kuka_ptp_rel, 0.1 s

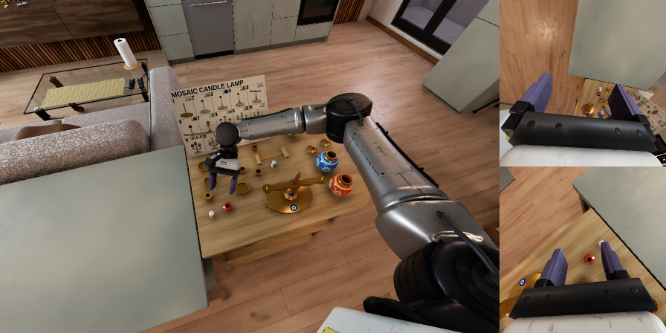R joints 78 45 -97 91 128 -70 88, 479 -163 192, -41 58 -70, 81 58 0, 57. L joints 116 64 -96 118 108 -100 124, 420 310 445, 0 0 -100, 93 -36 0, 94. Torso joints 393. Base. Camera 212 -46 748, 40 -36 -84, -66 -75 0

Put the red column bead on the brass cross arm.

R: PTP_REL {A1 -2.21, A2 -1.04, A3 -0.04, A4 -2.18, A5 -0.69, A6 0.72, A7 -1.83}
